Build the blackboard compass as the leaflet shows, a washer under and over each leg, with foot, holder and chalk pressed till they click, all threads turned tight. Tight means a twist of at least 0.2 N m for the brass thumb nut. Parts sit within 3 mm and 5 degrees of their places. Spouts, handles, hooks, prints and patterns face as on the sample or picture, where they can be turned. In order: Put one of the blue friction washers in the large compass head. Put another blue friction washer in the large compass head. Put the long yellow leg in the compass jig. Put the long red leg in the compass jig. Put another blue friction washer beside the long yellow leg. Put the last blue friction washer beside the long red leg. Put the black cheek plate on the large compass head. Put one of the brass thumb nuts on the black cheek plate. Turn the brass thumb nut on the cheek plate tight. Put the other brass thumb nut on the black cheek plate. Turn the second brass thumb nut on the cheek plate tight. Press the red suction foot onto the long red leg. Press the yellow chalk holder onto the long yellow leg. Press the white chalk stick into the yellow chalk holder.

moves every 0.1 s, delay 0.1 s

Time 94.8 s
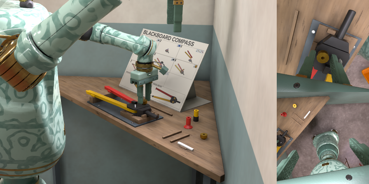C519 R525552544500600501507501400110e491514482 L507645636500600500439500421032e447581676

L499499500500440500500
L500499500500441500500
L500500499500440500500
L500500499500440499500
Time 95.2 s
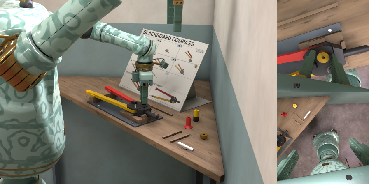C519 R525552544500600501507501400110e491514482 L507645636500600500524500403032e447578676

L500499500500440499500
L499499500500441500500e501491501
L499499500500440500500
L500500500500444500500
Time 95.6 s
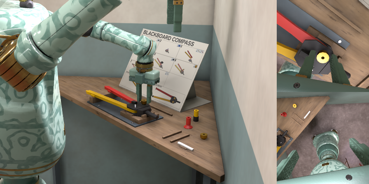C519 R525552544500600501507501400110e491514482 L507645636500600500591500458032e448576676

L500500500500465500500
hold
hold
hold
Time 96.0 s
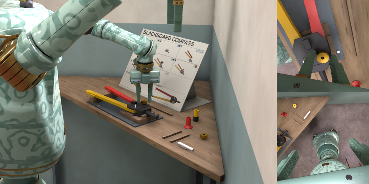C519 R525552544500600501507501400110e491514482 L507645636500600500599501511032e448574676

L499499500500525500486
L499499500500550500500
L499499500500559500500
L499500500500560500500
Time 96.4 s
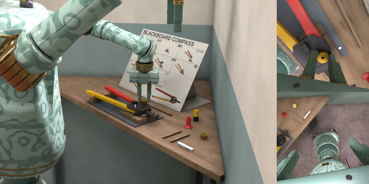C519 R525552544500600501507501400110e491514482 L507645636500600500597500475023e448575676

L499500499500560500500
L499500499500560500500
L499500499500560501500
L499500499500560501500
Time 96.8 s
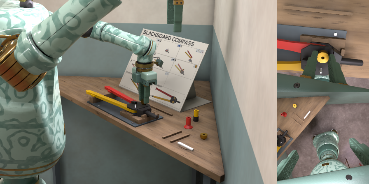C519 R525552544500600501507501400110e491514482 L507645636500600500541500409023e447578676

L499500499500560501500
L499500499500560501500
L499500499500560501500
L499500499500559501500
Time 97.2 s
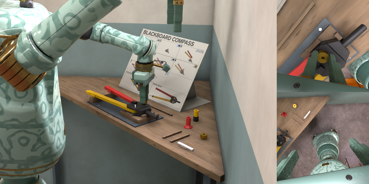C519 R525552544500600501507501400110e491514482 L507645636500600500454500411023e447580676

L499500499500559501500
L499500499499560501500
L499500499499561501500
L499500499500560501500
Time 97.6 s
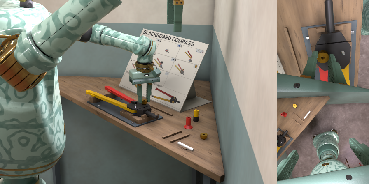C519 R525552544500600501507501400110e491514482 L507645636500600500400500492023e446583676

L499500499500560501500
L499500499500560501500
L499500499500560501500
L499500499500560501500
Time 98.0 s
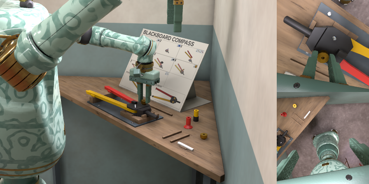C519 R525552544500600501507501400110e491514482 L507645636500600500424500565023e446585675

L499500499500560501500e499502500
L499500499500560501500
L499500499500560501500
L499500499500560501500
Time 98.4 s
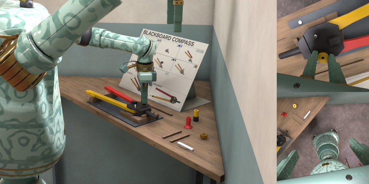C519 R525552544500600501507501400110e491514482 L507645636500600500503500600023e446587675

L499500499499560501500
L499500499499556501500
L499500499500535500500
L499500499500513500500
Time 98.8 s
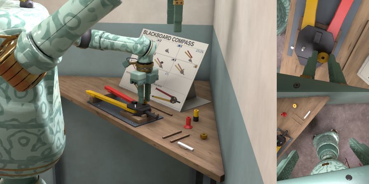C519 R525552544500600501507501400110e491514482 L507645636500600500579500562023e445589674

hold
hold
L499500499500474500510
L499500499500449500509
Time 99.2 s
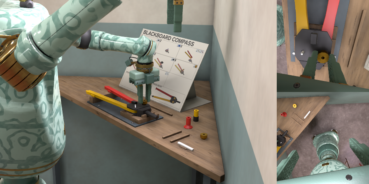C519 R525552544500600501507501400110e491514482 L507645636500600500585500552023e445589674

L499499500500440500500
L499499501500440499500
L500499501500440499500
L500499500500440500500
